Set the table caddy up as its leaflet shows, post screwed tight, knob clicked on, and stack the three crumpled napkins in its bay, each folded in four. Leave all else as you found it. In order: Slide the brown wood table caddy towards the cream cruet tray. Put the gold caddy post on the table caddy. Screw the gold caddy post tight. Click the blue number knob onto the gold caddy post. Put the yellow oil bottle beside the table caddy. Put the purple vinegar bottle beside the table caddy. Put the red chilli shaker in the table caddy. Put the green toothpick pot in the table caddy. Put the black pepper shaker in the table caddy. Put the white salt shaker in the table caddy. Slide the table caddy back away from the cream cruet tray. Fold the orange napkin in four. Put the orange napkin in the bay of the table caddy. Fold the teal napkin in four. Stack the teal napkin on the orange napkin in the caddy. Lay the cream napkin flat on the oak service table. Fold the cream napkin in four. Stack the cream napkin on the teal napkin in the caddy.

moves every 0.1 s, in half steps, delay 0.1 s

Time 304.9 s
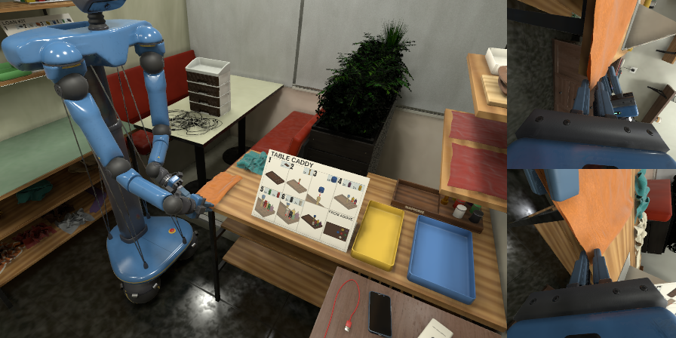C534 R459729507553557562538418543012e362684513 L436729515579542456537409480014e380693620

L497508503
hold
L497512503
hold
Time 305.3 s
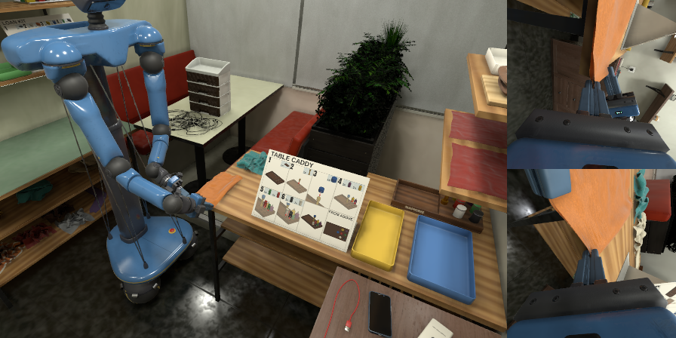C534 R459729507553557562537418543004e362683513 L435728516580541456536409480002e380693620

hold
hold
hold
R502490501496500501500 L498494506490494509500
R502478501492498504500 L502478507478488514500
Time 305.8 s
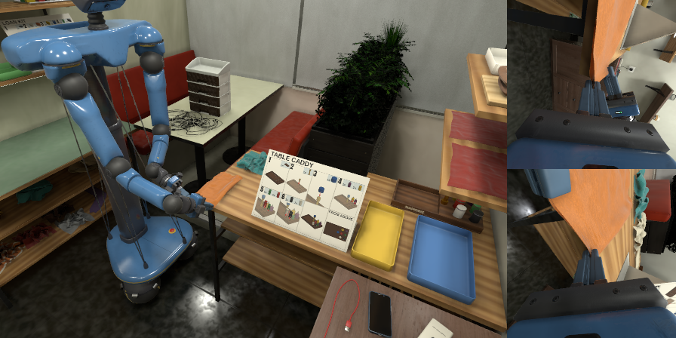C534 R459729507553557562537418543004e362684513 L435729516580540456535409480002e380693620

R502472501490496505495 L504468508472486514500
R501472503488498504500 L504468508471486511500
R503474505487498506500 L504470508471488511500
R504476508487498506500 L504474508471488511500
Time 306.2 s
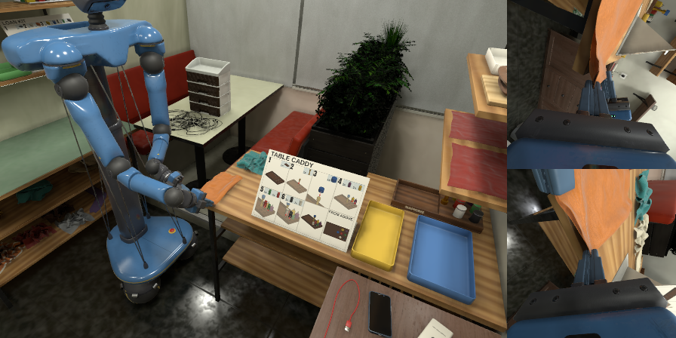C534 R459724507550563559539423550003e362684515 L436723517580540456545411502002e380693622

R508476509487498506500 L504478508471488511500
R509478511487498506500 L503480509471488511500
R508480513487498506500 L505480510471488511500
R508480513485498506500 L504482512471488511500
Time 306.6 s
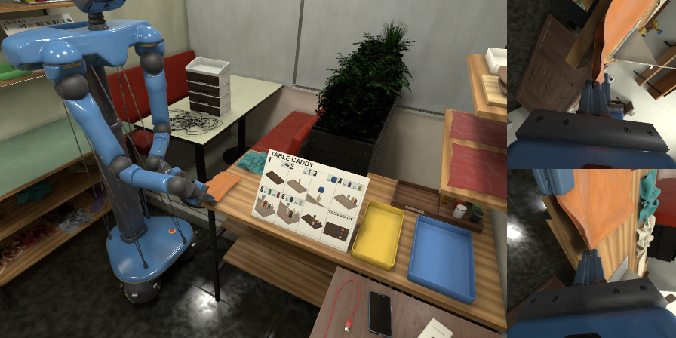C534 R461719509546571553542430558002e364683516 L437718519581537454551418525002e379694625

R509480511484498505500 L504482514472488509500
R507480511484498505500 L504482514472488509500
R507480511484498505500 L504482512471488511500
R509482510481500506500 L504482512472490514500
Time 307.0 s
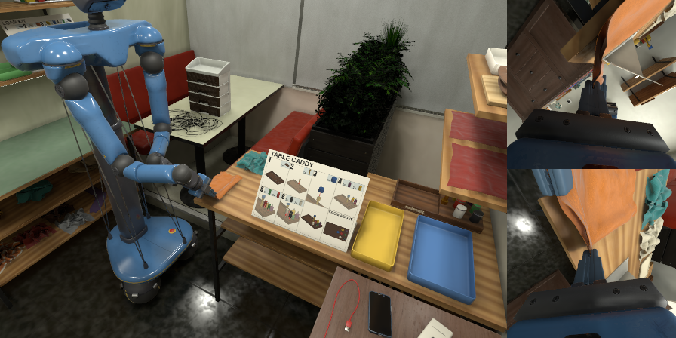C534 R462715512542579545544439566002e366683518 L438714521583533454554430547002e379694627

R509482510481498506500 L506480515472490514500
R509482511482498504500 L505480516470490513500
R509484511482498504500 L505482516471490511500
R509484511482498504500 L507482517471490511500
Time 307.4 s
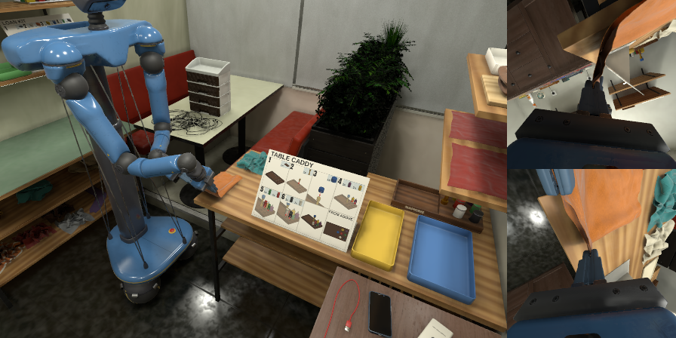C534 R463711515537586534545451574002e369682521 L440709524583530453555448565002e379694630

R509484511482498504500 L506480519470490513500
R509486511481498506500 L508480520470490513500
R509486511479498506500 L508482520471490511500
R509488511482500504500 L509484518473490512500
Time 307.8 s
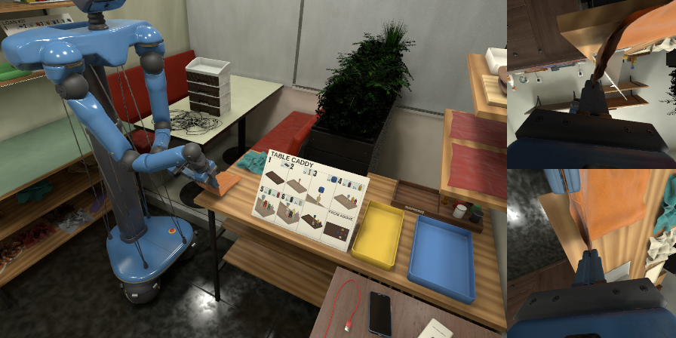C534 R465708517533592523546464581002e373680524 L442705528584527453554470579002e378694634

R506492506489500502500 L504488512485494508500
hold
L497500501500500500500
hold
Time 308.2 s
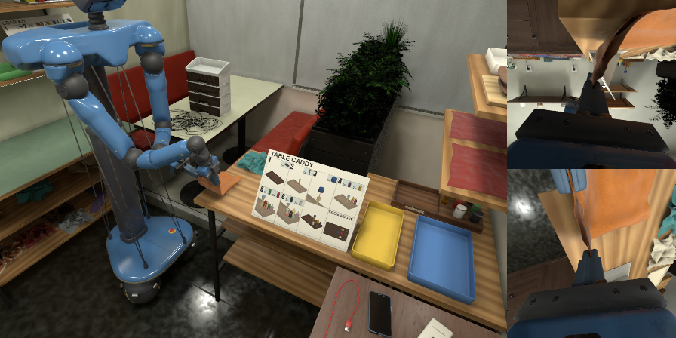C534 R466706519530594515546472584002e375679526 L444703530585526454551483584002e378694636

hold
hold
B500503500
B500513500
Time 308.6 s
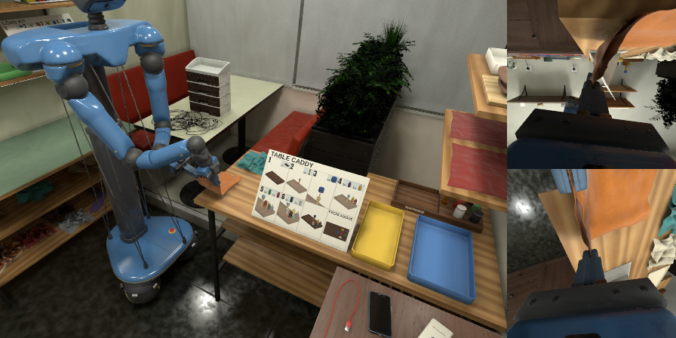C534 R466706519530594515546472584002e375679526 L444703530585525453551483584002e378694636

B500527500
R504500506 B500540500
B500547500
B500547500
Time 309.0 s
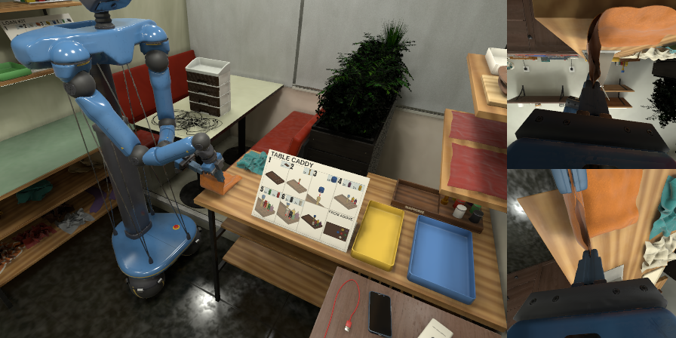C534 R472706530531594515546471584002e380679535 L449703541585525454551483584002e383694645

B500542500
B500532500
B500518500
hold
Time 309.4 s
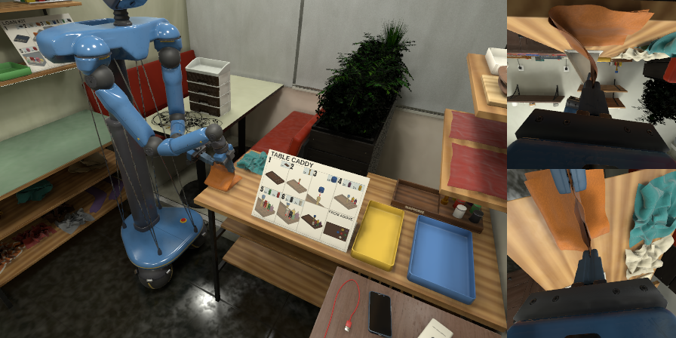C534 R481706547530594514546473584002e389679552 L459703558585525453551484584002e392694662

hold
L494500494
hold
hold
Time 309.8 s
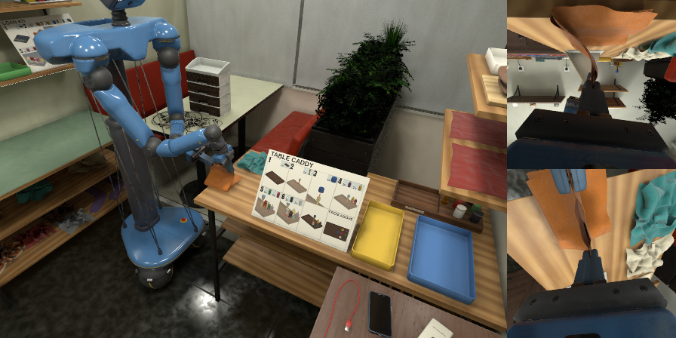C534 R480706545531594515546472584002e390679553 L458703556585525454551483584002e392694662

hold
hold
hold
hold
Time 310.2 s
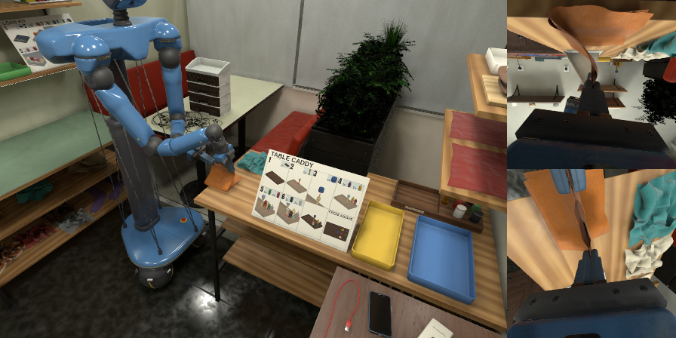C534 R481706546530594514546472584002e390679553 L458703557585525454551484584002e392694662

hold
R500500500 L500500500500500500500
hold
hold
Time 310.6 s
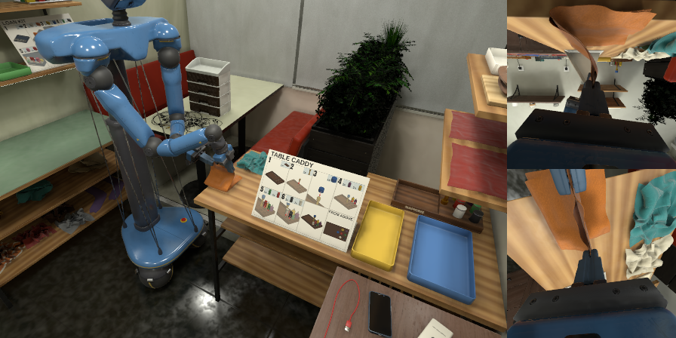C534 R481706546531594515546472584002e390679553 L458703557585525454551484584002e392694662

R500500500
hold
hold
R500500500499500502500 L499500502497500501500
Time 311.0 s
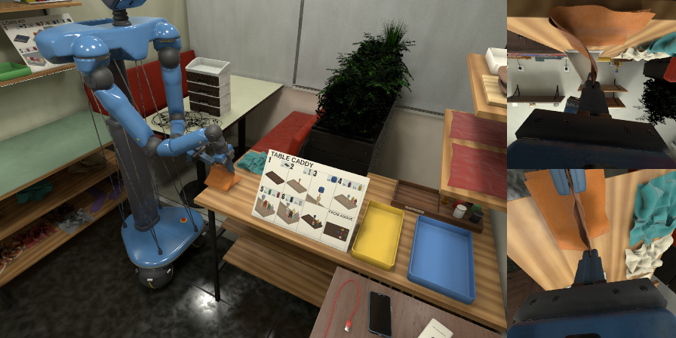C534 R481706546531594515546472584002e390679553 L458703557585525453551483584002e392694662

R504504506492500504500 L501502509487496508500
R508506513487498506500 L506506515477492518500
R509506516485498508500 L507508517472490520500
R510508514482498509500 L505508516470488521500
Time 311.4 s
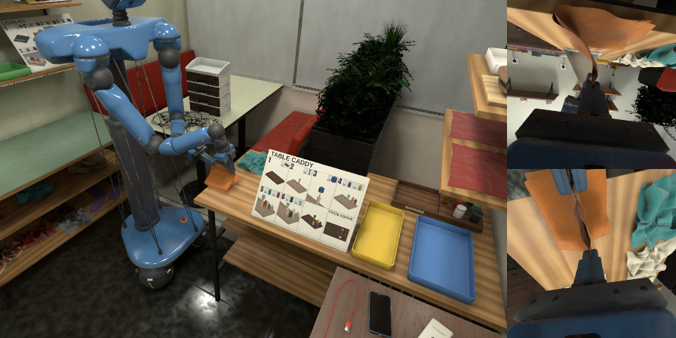C534 R482707548526596508547481586002e392678555 L459704559585527454548501588002e392694664

R508510513482498509500 L504510514470488521500
R509510511482498509500 L504512514470490520500
R509510511482498509500 L506514515470490520500
R509510511483498507500 L505514516470490521500
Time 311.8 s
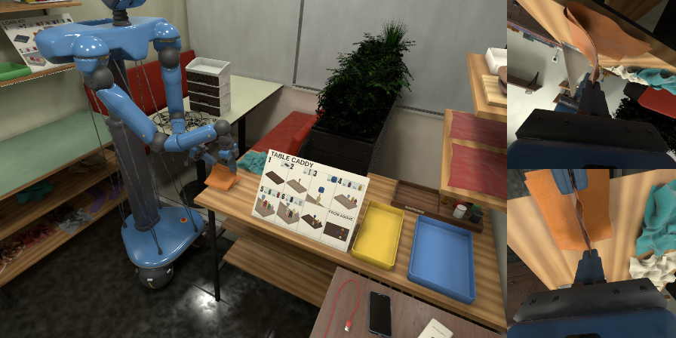C534 R483710551519598497546494589002e395676558 L461706562584528454540525588002e391693666

R509510511483498507500 L503514516470490521500
R509510511482498509500 L504514514471490522500
R508512509485498508500 L504516514471488522500
R508514507485498508500 L504518514471488522500
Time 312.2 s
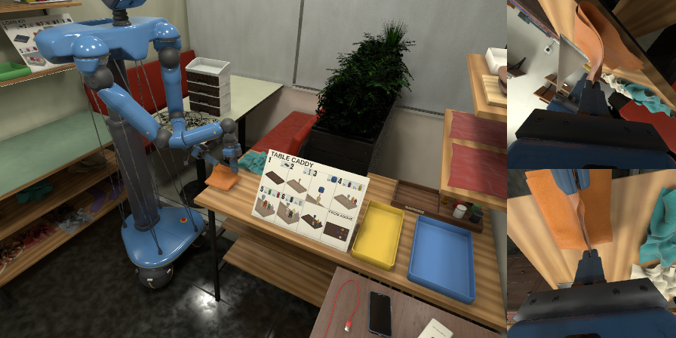C534 R484712553513598485545508589002e399673562 L462709565583531454527550583002e390693668

R508516509485496508500 L506520515471488522500
R508516509487496508500 L505520516471488522500
R506516508487496508500 L503520516471488522500
R506516506487496506500 L504522514472486520500
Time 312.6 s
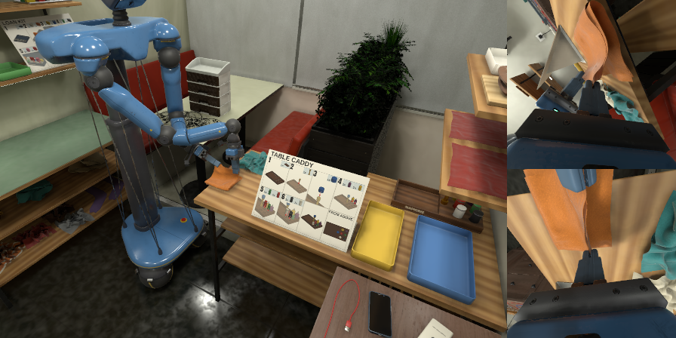C534 R486717555505596474541522589002e403670566 L464714568582535455508572569002e389693670

R506516506487496506500 L504524512472486520500
R504516506487496508500 L504522512471488522500
R504518506487496508500 L504522512471488522500
R506518506487498508500 L504522512471486522500
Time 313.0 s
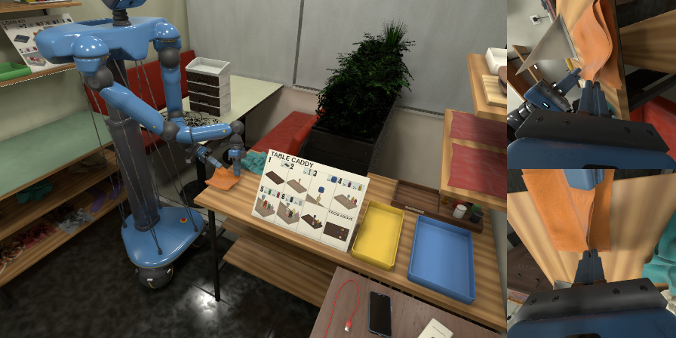C534 R487721557501594465537533587002e407666570 L465719571581538455489585552002e388693671

R504516506485498508500 L504522512471486522500
R504516506485496506500 L505520510474486521500
R504518506487496506500 L503520509474486521500
R503516505489498507500 L504520508474486521500
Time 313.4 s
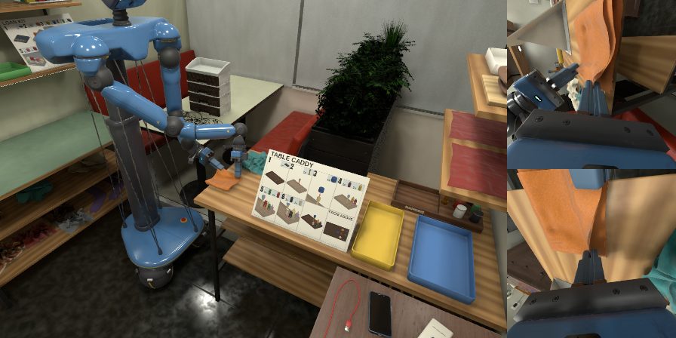C534 R487724558497590456534543584002e410662572 L467723573580541456473590534002e387693671

R501508503492498504500 L503512505483490513500
hold
R500500500 L497500501
hold
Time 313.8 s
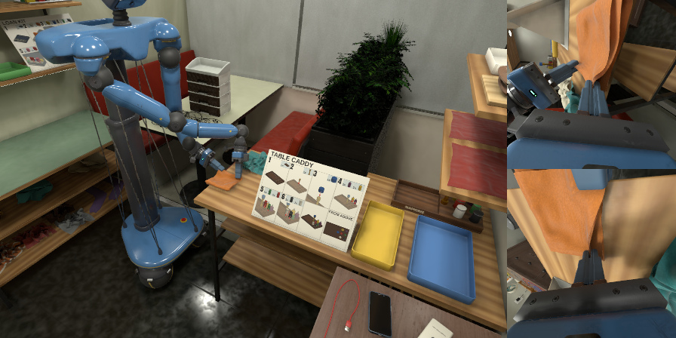C534 R488726559495587452532547582002e414657575 L467725574579542456465591523002e387693671

R500498500499500502514 L500498500502500501512
R502496501 L500496500
R502494501 L499494502500500500500
R499494502 L497494501
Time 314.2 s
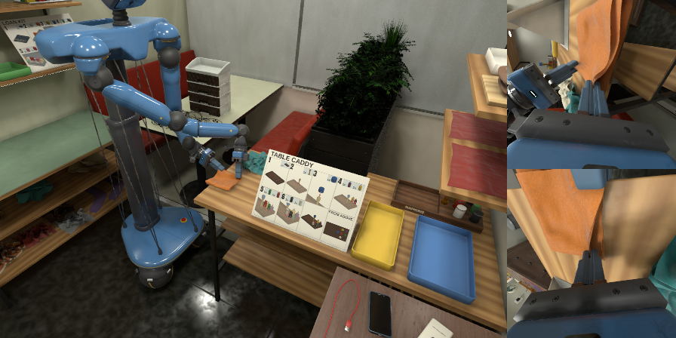C534 R488725559494587452531548582003e414656575 L467725573579543456464590524008e387693671

R499492502 L497492501
R501490504 L495494503
R504488508 L490496505
R506482513503500499500 L484496509
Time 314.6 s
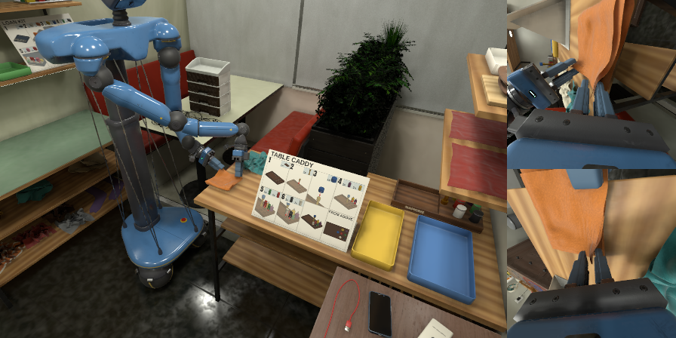C534 R488723559494587452531548582016e414656575 L466723574579542456464590523014e387692672

R505476516505500497504 L478496514
R505468516510502491500 L473496518
R503458516515504486510 L469494523501500498506
R497444509521506482500 L467488529508506494500
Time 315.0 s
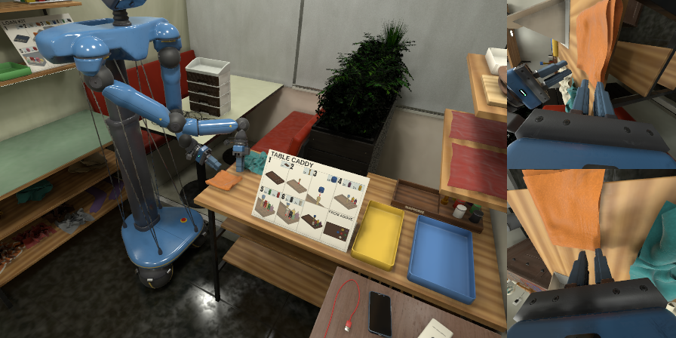C534 R490716563499591458535539585022e411660575 L460722578579542456465591524014e386691678

R492440504522506480500 L470484532516508491500
R493462502513504487500 L481490519513506494500
L494496504
L502500501
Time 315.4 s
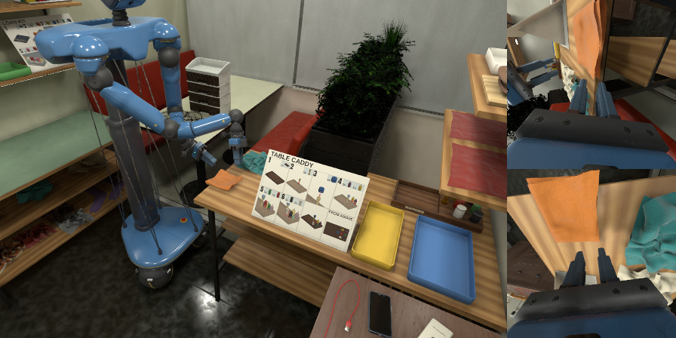C534 R488707564508594468541527587026e406666572 L456720583579542456470590532020e385689684

hold
hold
hold
hold
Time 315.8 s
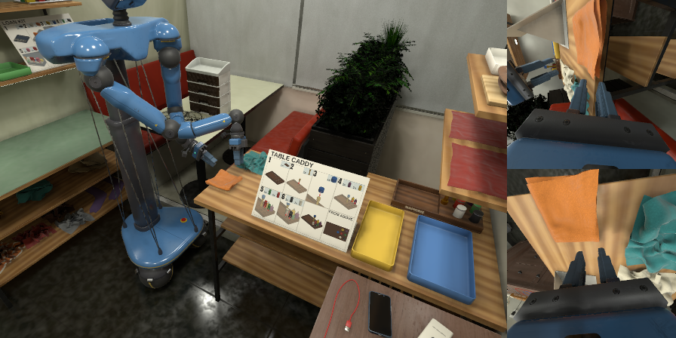C534 R489708564507594468541527587026e407666572 L456720583579542456470590532020e385689684

hold
hold
R502500501
R502498501
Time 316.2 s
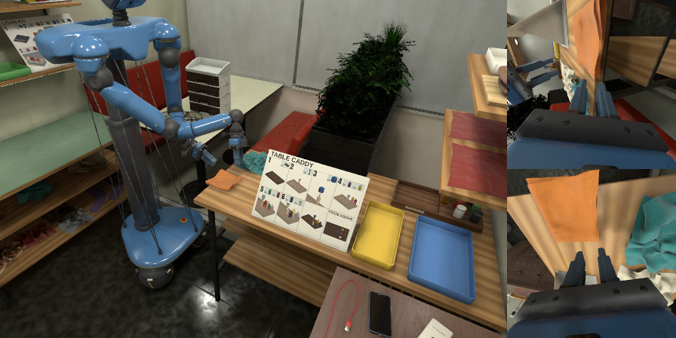C534 R489708564507594468541527587026e407666572 L456720583579542456470590532020e385689684

hold
hold
hold
L505492510513508494520
L513486519527514488500
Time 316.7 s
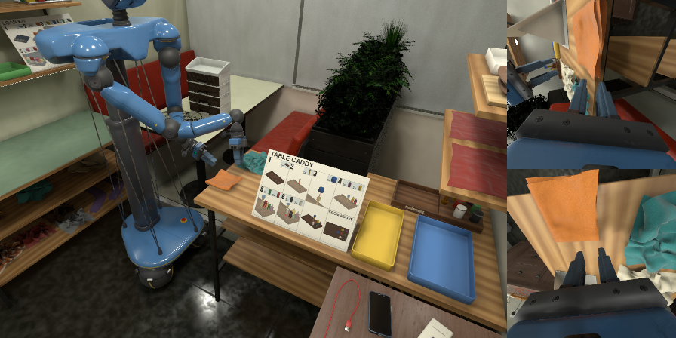C534 R489708564507594468541527587026e407665572 L456720583579543456471589534020e384689685

R500500500 L517484525530516487500
L515482524530518487500
L515482524530518485500
R496498499501502498500 L516484522530518485500
